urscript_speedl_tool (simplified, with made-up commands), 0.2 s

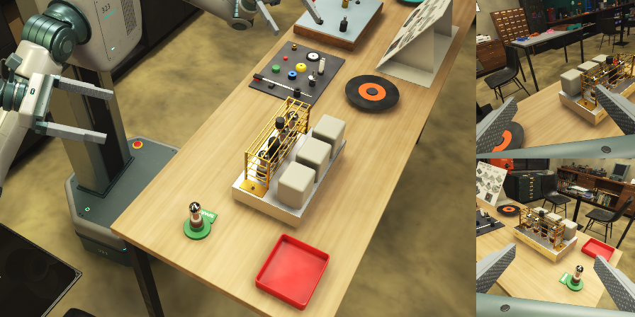R -301 736 779, 93 37 7, 7 1 -100, 128. L 170 785 1221, 41 27 -87, -91 2 -42, 128. Base. Camera 1048, 0 75 66, 100 0 0

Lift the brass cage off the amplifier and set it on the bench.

right: speedl(in_tool([-0.007, 0.013, -0.002, 0.00, 0.00, 0.01]), a=5)
right: rq_move(0)
left: speedl(in_tool([0.004, 0.008, 0.010, 0.00, 0.00, 0.00]), a=5)
left: rq_move(0)
set_base([0.005, -0.181, -0.19])
